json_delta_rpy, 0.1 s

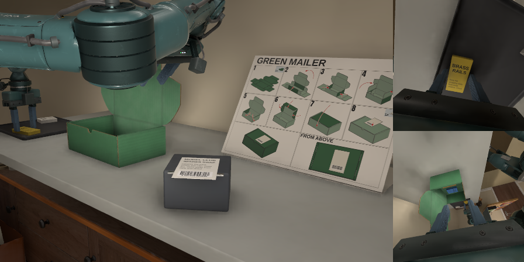R 471 -237 1084, -1 71 -70, -100 -1 1, 44. L 434 395 886, 0 -1 -100, 98 20 0, 49. Base. Camera -48 -865 1159, 70 67 -23, 69 -72 0

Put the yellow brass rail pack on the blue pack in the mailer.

{"left": {"grip": 0.28}}
